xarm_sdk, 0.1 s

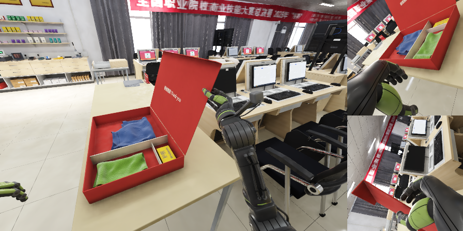R 578 -219 375, 84 47 29, 53 -81 -23, 25, tips 15 28 124, 21 67 125, 4 69 125, -13 69 121, -27 70 109. L 350 394 153, 24 -9 -97, -88 41 -26, 59, tips 15 -10 125, 21 -84 126, 4 -84 125, -12 -85 121, -27 -87 109. Base. Head -9 30. Camera 110 -12 549, 86 -13 -50, -15 -99 0
right.set_servo_cartesian([578.0, -219.0, 375.3, -39.1, -68.5, -109.7])
right.set_gripper_position(221)
right.move_thumb(15.5, 28.5, 123.6)
right.move_index(21.0, 67.5, 124.8)
right.move_middle(4.2, 69.3, 124.7)
right.move_ring(-12.5, 68.5, 121.4)
right.move_little(-27.3, 69.9, 109.3)
left.set_servo_cartesian([349.6, 394.4, 152.8, -165.0, 0.9, -114.7])
left.set_gripper_position(526)
left.move_thumb(15.0, -9.6, 124.8)
left.move_index(21.0, -84.0, 125.6)
left.move_middle(3.8, -84.1, 125.3)
left.move_ring(-12.2, -85.3, 121.5)
left.move_little(-27.3, -86.9, 109.0)
base.move(0.0, 0.0, 0.0)
head.move(-8.7, 29.8)

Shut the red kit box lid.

right.set_servo_cartesian([583.4, -217.6, 374.7, -39.1, -68.5, -109.6])
right.set_gripper_position(222)
right.move_thumb(15.5, 27.5, 123.6)
right.move_index(21.0, 68.5, 124.8)
right.move_middle(4.2, 70.3, 124.7)
right.move_ring(-12.6, 68.4, 121.4)
right.move_little(-27.3, 69.5, 109.3)
left.set_servo_cartesian([349.3, 394.4, 152.8, -165.1, 0.9, -114.8])
left.set_gripper_position(533)
left.move_thumb(15.1, -9.3, 124.8)
left.move_index(21.0, -83.5, 125.7)
left.move_middle(3.8, -83.9, 125.2)
left.move_ring(-12.2, -85.9, 121.4)
left.move_little(-27.5, -87.8, 109.3)
base.move(0.0, 0.1, 0.0)
head.move(-8.7, 30.0)
